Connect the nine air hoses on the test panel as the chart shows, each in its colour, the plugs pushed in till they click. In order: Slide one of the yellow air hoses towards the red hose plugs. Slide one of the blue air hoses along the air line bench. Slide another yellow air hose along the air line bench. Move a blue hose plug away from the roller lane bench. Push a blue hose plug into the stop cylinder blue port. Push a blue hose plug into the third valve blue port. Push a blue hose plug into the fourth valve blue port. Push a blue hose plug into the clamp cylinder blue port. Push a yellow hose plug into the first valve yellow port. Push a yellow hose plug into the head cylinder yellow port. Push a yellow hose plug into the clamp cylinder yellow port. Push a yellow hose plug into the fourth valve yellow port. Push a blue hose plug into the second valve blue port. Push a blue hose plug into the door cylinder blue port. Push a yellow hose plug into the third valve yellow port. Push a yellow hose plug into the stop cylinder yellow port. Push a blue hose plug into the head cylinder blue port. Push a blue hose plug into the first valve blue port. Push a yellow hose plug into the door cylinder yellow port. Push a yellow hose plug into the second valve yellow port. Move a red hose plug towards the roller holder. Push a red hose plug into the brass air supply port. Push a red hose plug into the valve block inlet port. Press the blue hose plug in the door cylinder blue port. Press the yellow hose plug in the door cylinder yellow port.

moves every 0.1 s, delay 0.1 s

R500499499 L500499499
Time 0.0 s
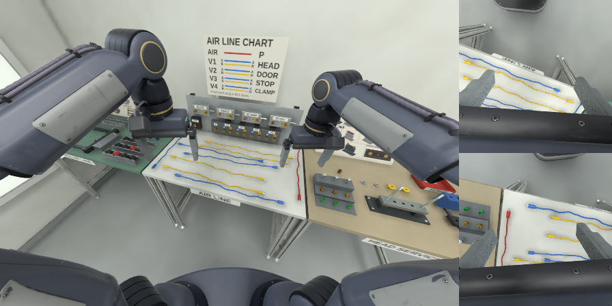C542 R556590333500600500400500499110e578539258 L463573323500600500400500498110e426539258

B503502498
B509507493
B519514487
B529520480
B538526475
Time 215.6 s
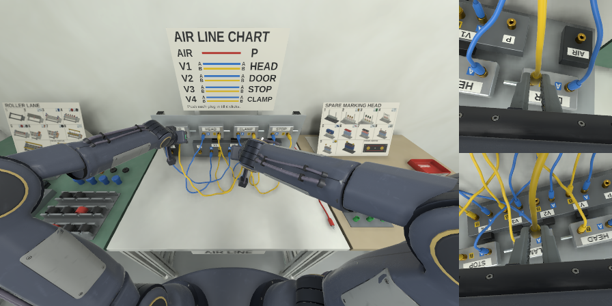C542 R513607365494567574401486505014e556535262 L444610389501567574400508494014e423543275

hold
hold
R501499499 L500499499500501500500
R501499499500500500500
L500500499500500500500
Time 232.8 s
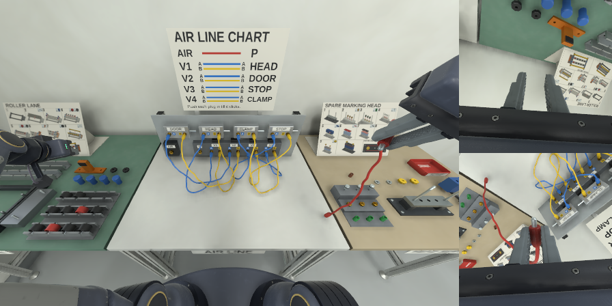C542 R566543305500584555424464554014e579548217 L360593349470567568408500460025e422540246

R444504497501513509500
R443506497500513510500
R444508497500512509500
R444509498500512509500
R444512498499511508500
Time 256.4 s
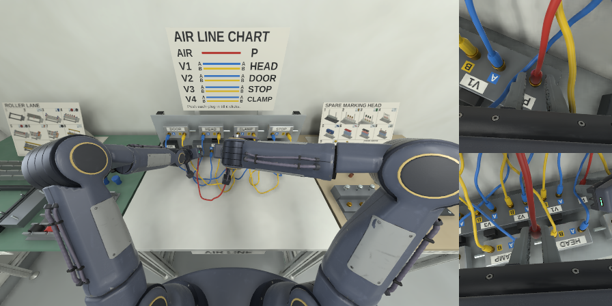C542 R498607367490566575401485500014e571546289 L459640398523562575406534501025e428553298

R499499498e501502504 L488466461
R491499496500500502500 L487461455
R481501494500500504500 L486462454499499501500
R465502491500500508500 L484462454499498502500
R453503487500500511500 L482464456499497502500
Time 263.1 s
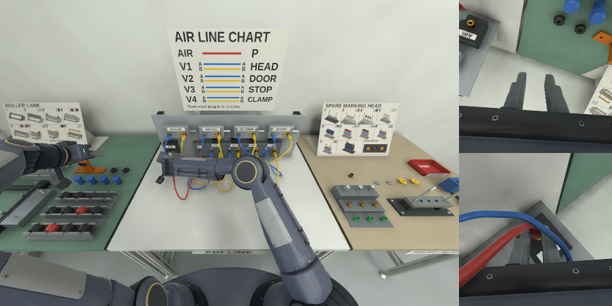C542 R423641392462555574418443500014e516587321 L373604358499566575403519482025e420541255

hold
hold
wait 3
R500499503500499500500
R500499508e501510504
R501499513
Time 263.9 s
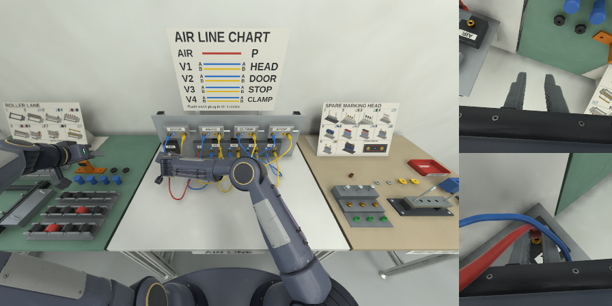C542 R422641393461555574418443499014e515588321 L373604358499566575403519482025e419541255

R501499515
R501498517500500501500
R501499517
R501498516
R501498511 L500500500
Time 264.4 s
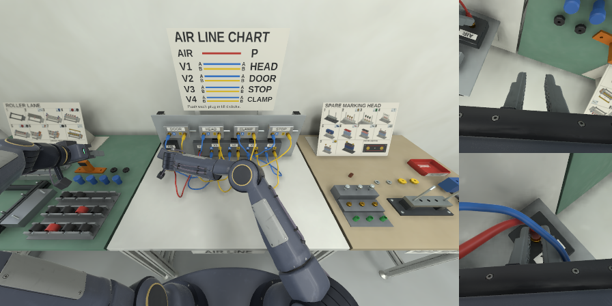C542 R421641399461556573418443500014e513593323 L373603359499566575403519482025e419541256

R501498500
R501498494
R501498492
hold
hold
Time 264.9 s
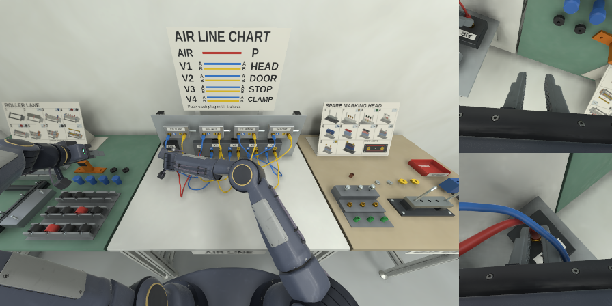C542 R422641399461554574418442499014e514592322 L373604358499567575403519482025e420541255

hold
R500498501
R500498507
R501498508
R501498507
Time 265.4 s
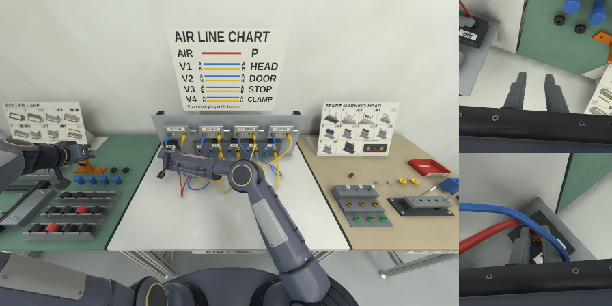C542 R422641400461555574418443500014e513593323 L373603358499566575403519482025e419541255

R501498504
R501498501500500500511
hold
hold
R501498501500500501500
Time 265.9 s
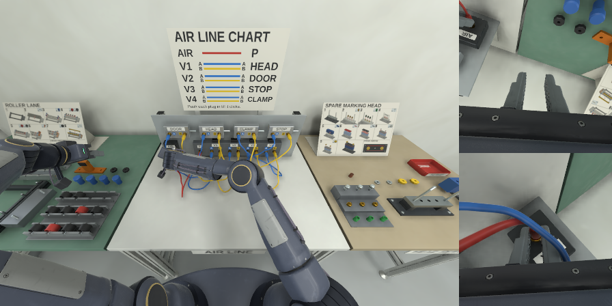C542 R422641400461556574418443499018e514592323 L373604358499567575403519482025e419541256

R502497499 L503498499
R506493493 L509495499499501501500
R510487485 L518492500498503502500
R517477474 L532486500496505503500
R521471463e528463494 L543483501494507503500
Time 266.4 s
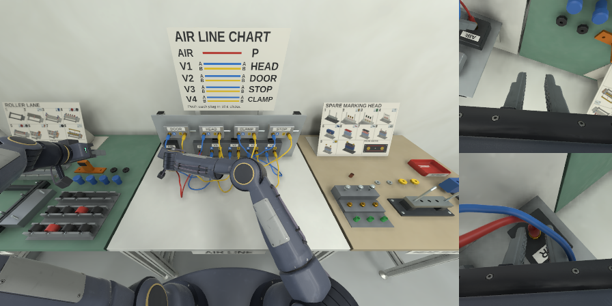C542 R423639397461555574418442499025e516589322 L376602358500568574403518484025e421540254

R524467457 L549480501494508504500
R524467456499500499500 L551480501493508504500
R524467456499499497500 L551479501493508505500
R525467455498499496530 L552479501493509505530
R528469458498498494500 L551479501494509505500
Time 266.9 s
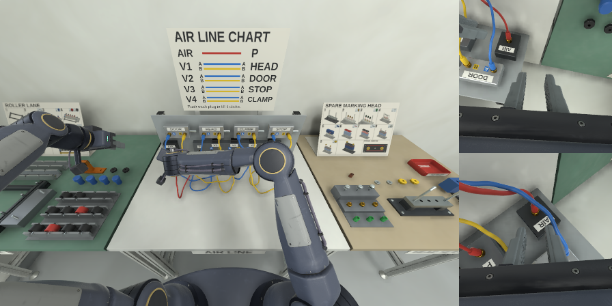C542 R434623377461556573418443499025e530569317 L399593360504576565401509495025e422540247

R531472464497498493500 L550479501494508504500
R539476474497498492500e535479484 L550480501493508504500
R547478483497497492500e542482485 L550480501493508504500
R555482492497497493500e547484484 L541484501495507503500
R557484497497498493500e546486481 L528488500497505502500
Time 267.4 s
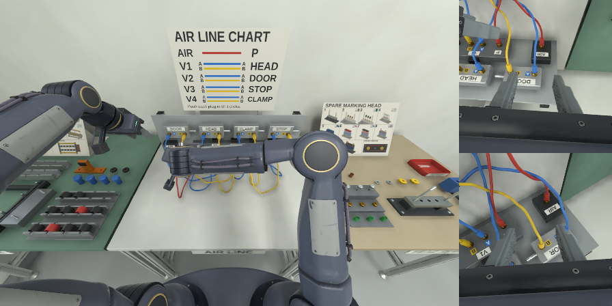C542 R452610362465563569412453497055e547555307 L425583361507583555400502509054e422540250

R559485498497498492500e545488478 L515494499498503501500
R559485499497497492500e544490475
R559485499497497492500e542491472 L501499499
R560485499497498492500e538492469
R559484499497498493500e534493467
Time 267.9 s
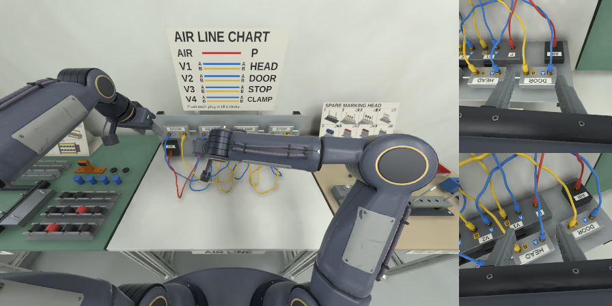C542 R480602361470570565407465495055e570549296 L432580361508585552401500514055e421540253

R558485499497498493500e529494466
R560485499497497492500
R559485499497497492500
R559484499497498492500
R558484499497498492500
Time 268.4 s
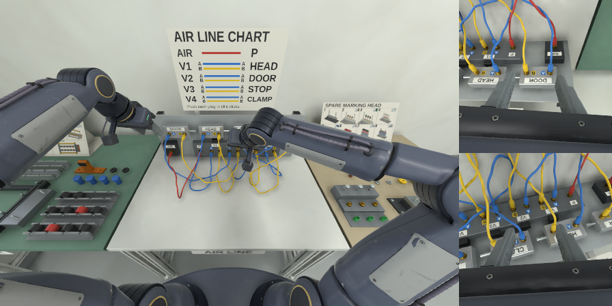C542 R510594362476577560403477492055e584546277 L432580361508585552401500514055e421540253

R557485499498497493500
R559485500498497493500
R558485499497498493500
R558484499497498492500
R558484499497497492500
